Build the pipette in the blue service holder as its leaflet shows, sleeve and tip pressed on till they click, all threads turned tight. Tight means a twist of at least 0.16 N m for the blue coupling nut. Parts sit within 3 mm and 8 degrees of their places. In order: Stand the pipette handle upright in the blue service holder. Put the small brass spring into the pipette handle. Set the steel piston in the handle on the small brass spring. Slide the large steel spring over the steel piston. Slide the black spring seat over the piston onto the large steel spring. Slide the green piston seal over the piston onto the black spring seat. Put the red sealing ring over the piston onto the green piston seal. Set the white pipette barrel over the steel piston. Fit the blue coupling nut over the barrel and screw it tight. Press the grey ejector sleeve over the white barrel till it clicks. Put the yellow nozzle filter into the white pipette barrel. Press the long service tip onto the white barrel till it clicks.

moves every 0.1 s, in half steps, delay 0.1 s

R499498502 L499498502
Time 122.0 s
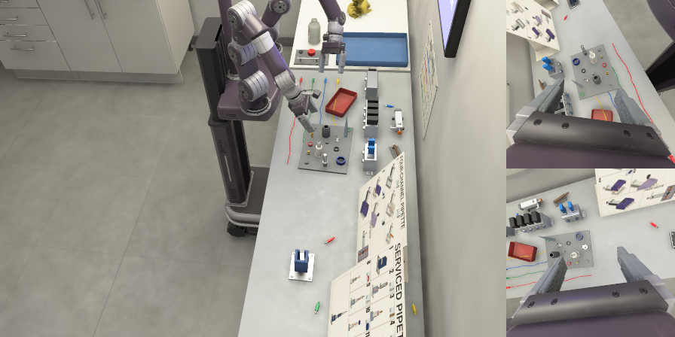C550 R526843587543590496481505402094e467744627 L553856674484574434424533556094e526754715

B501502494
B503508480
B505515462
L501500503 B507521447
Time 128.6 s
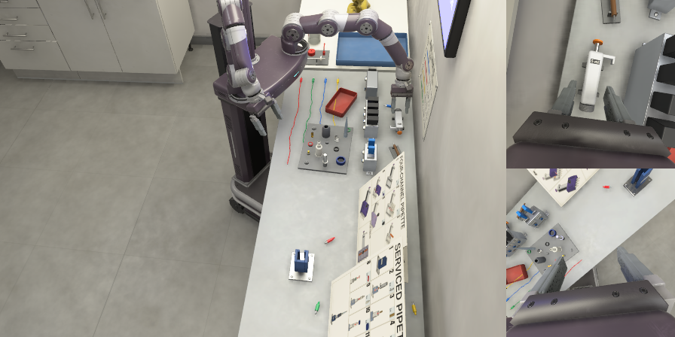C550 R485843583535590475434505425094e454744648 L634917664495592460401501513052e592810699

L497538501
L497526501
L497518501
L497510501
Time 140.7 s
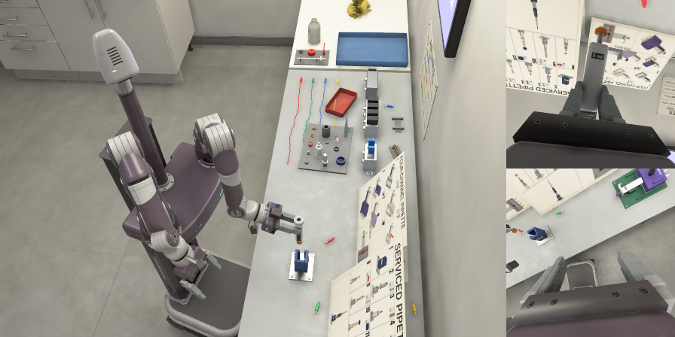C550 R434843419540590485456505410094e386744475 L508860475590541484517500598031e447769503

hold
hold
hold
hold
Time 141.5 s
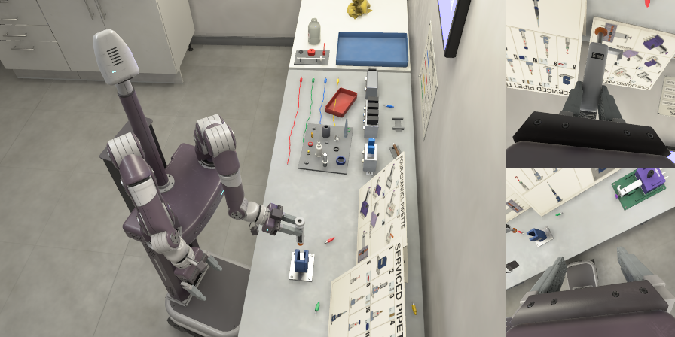C550 R434843418540590485456505410094e387744473 L508859474590541484517500598031e448770501

L497556501498500499500
L498572499499500497500
L498572499499500497500
L497560501
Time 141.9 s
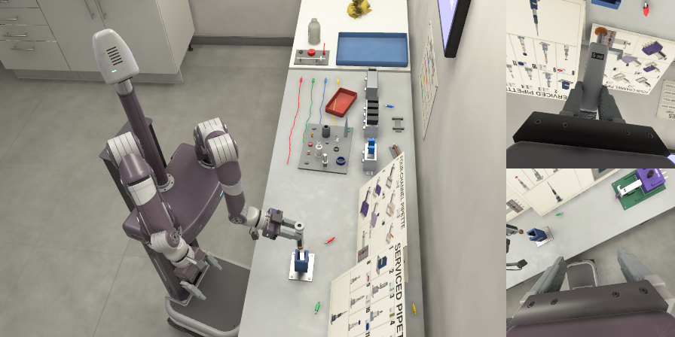C550 R434843418540590485456505410094e387744473 L507869474591540484517500599031e450778495

L498542503
L497522505
hold
hold
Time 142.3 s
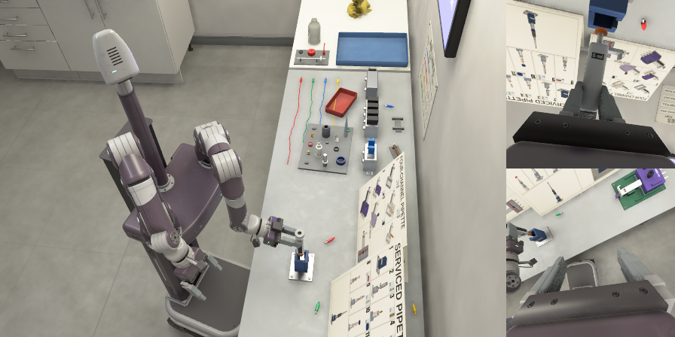C550 R434843418540590485456505410094e387744473 L507879474591539484517500599031e451788490

hold
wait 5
L502510504
L506522506497500501500
L506528506
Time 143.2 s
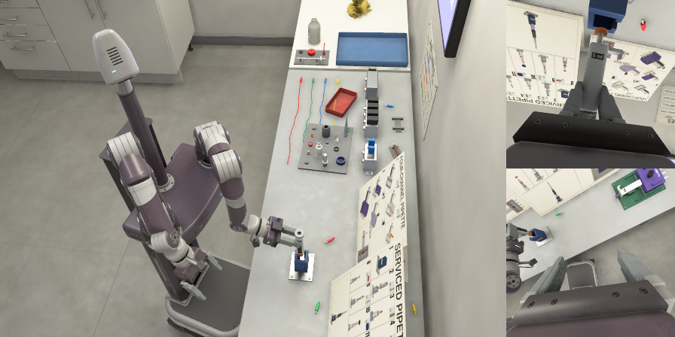C550 R434843418540590485456505410094e387744473 L507879474591539484517500599031e451788490

L502530504
L499530504
L499526502
L499520502
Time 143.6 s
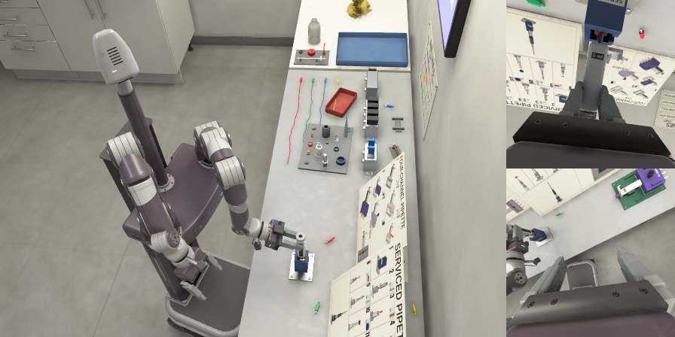C550 R434843418540590485456505410094e387744473 L508886474591539484517501599031e453794488

L499516502
L499512502
L499516504
L501526503
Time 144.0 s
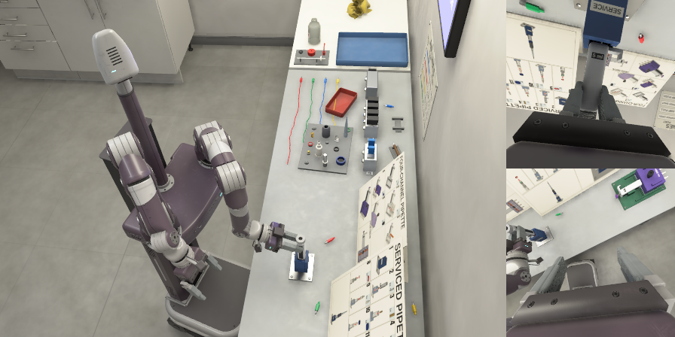C550 R433843418540590485456505410094e387744473 L508889474591538484517501599031e453798487

L502538504
L505552503
L509564504
L511504498499500502500
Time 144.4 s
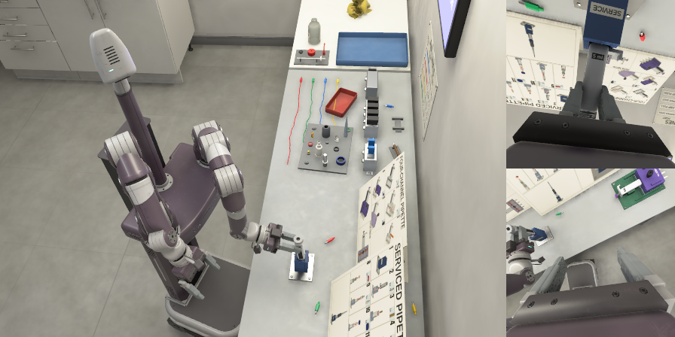C550 R432842419541590485456505410094e387744473 L506889474593534484517500598032e452801485

hold
L508496498500500500500
hold
L502494501499500494500
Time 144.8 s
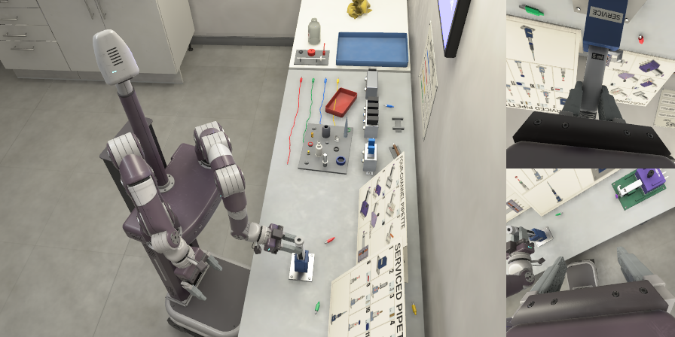C550 R434843418540590485456505410094e387744473 L507890474592537484517500598031e452800486

L503496502
L503500502498500499500
L506502502499500502500
L505504503498500503500
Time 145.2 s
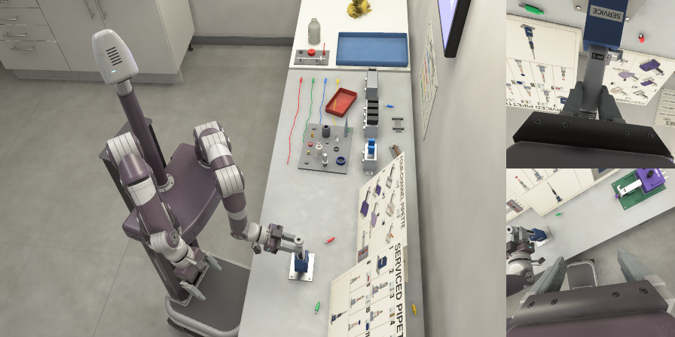C550 R433843418540590485456505410094e387744473 L507890474592536484517500599031e452801486

L505504503498500503500
L505504503499500502500
L505504503501500503500
L503504502
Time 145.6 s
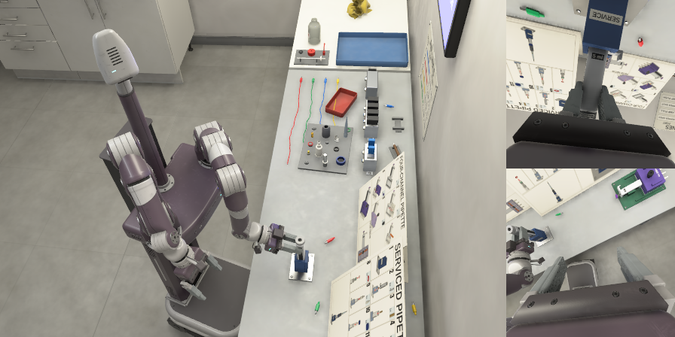C550 R434843418540590485456505410094e387744473 L507891474591539484517501599031e453800486

L503504502
L502502501498500499500
hold
hold
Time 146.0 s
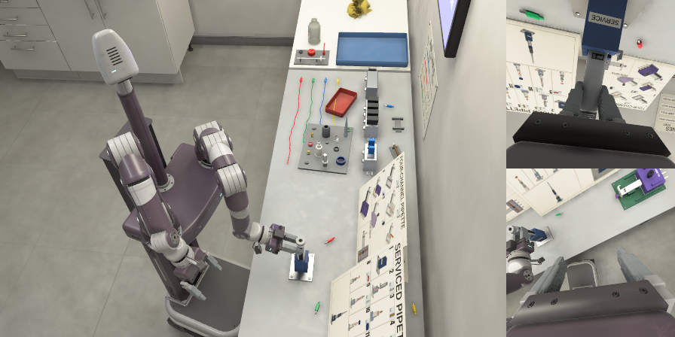C550 R433843418540590485456505410094e387744473 L508892474590540484517501599031e454800486

L502500501
L501504503
L501508503
L501510503
L502508501
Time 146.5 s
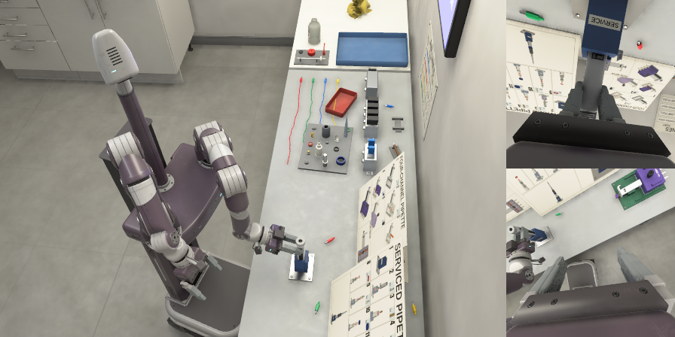C550 R433843418540590485456505410094e387744473 L508893474590539484517501599031e454802486

L501508503
L501510503
L501510503
L502510501
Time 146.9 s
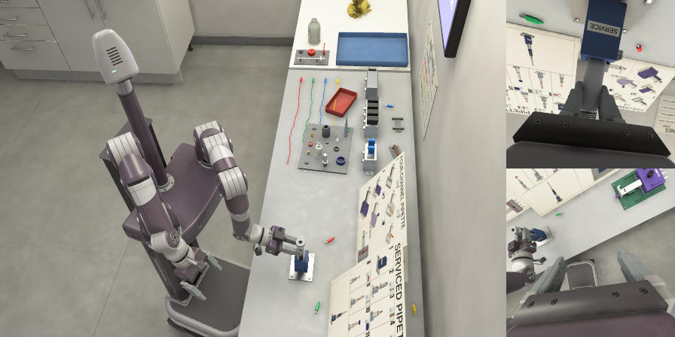C550 R434843418540590485456505410094e387744473 L508895474590539484517502599031e454804486

L502510501
L501500503
hold
L504498501
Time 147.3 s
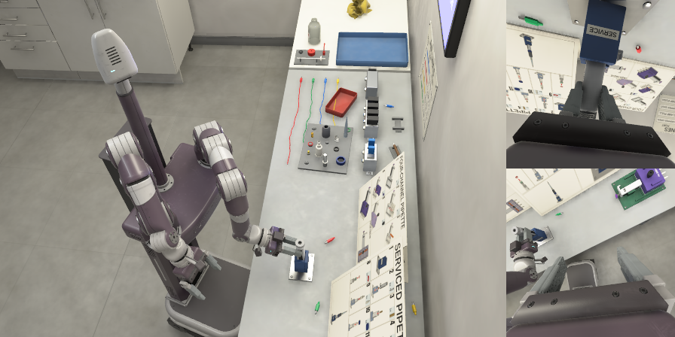C550 R433843418541590485456505410094e387744473 L507896474591539484517501599031e454805485

hold
hold
hold
hold
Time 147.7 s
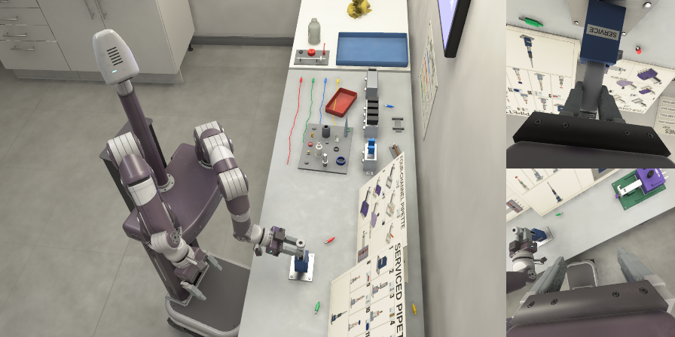C550 R434843418540590485456505410094e387744473 L508896474590540484517501599031e454804485

L499498502
hold
L498502503
L498506503
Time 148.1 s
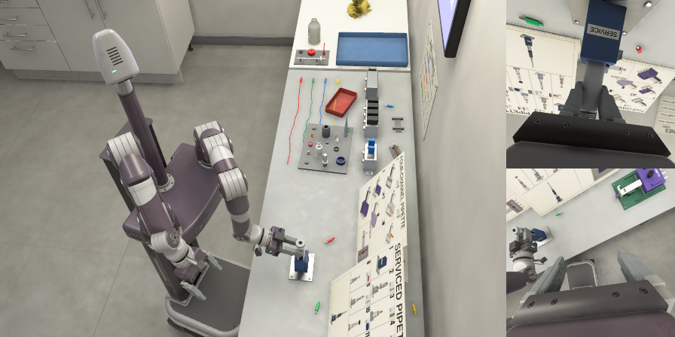C550 R434843418540590485456505410094e387744473 L508896474590539484517502599031e454805485

L499508502
L501508503
L501510503
L501510503
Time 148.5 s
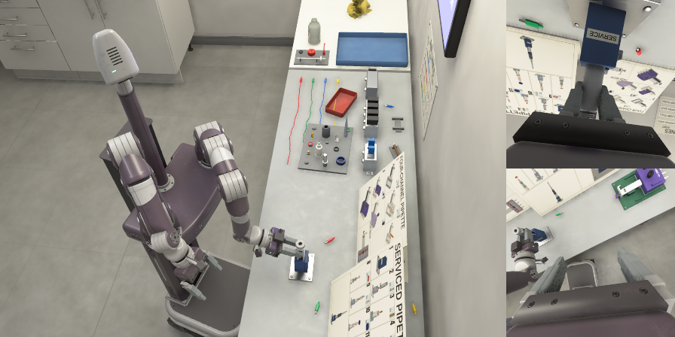C550 R434843418540590485456505410094e387744473 L508898474591539484517502599031e454806485

L499510502
L499508502
L501510503
L501510503
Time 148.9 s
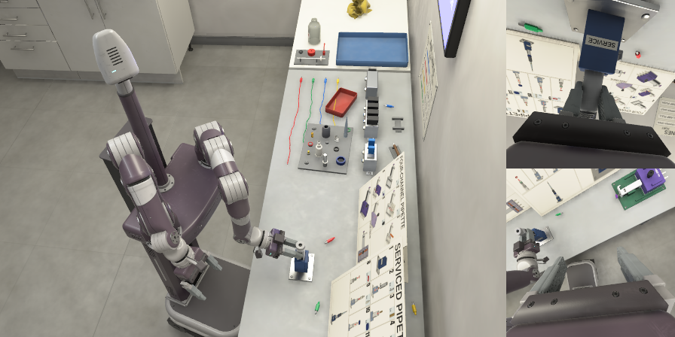C550 R434843418540590485456505410094e387744473 L507900474591539484517502599031e454809484

hold
hold
hold
L499500502
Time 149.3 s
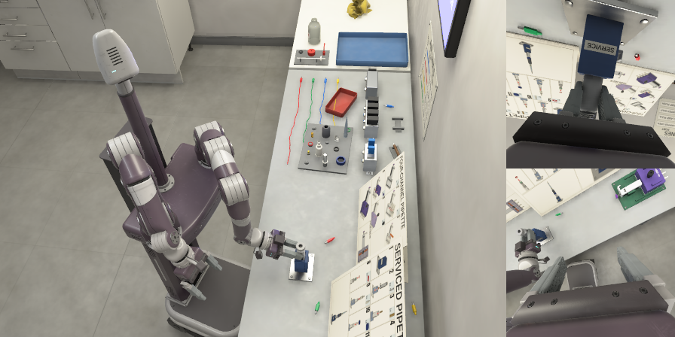C550 R434843418540590485456505410094e387744473 L508902474590539484517502599031e454810484

hold
L499502502
L501502503
L501502503
